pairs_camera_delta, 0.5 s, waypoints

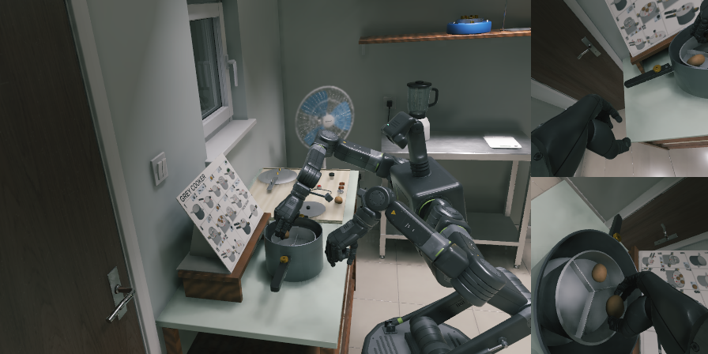R 70 201 1562, -22 81 54, -54 36 -76, 36, tips 15 21 124, 24 73 125, 6 71 125, -10 43 56, -22 42 51. L 218 244 1233, 7 92 38, 99 -10 7, 19, tips 15 -23 125, 15 -70 125, 6 -43 75, -10 -40 66, -22 -39 60. Base. Camera 911, -7 -92 -38

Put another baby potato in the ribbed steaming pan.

R: position x=+3 y=+24 z=+10 rotation rx=-0.1 ry=+0.0 rz=+0.0 grip=-15 thumb thumb_x=+1 thumb_y=+10 thumb_z=-2 index index_x=-1 index_y=-6 index_z=-1 middle middle_x=+0 middle_y=-3 middle_z=-1 ring ring_x=+0 ring_y=+0 ring_z=+0 little little_x=+0 little_y=+0 little_z=+0 | L: position x=+0 y=+1 z=+0 rotation rx=+0.0 ry=+0.0 rz=-0.1 grip=+1 thumb thumb_x=+0 thumb_y=+0 thumb_z=+0 index index_x=+0 index_y=+0 index_z=+1 middle middle_x=+0 middle_y=+0 middle_z=+0 ring ring_x=+0 ring_y=+0 ring_z=+1 little little_x=+0 little_y=-1 little_z=+0 | base forward=+0 left=+0 turn_left=+0.0
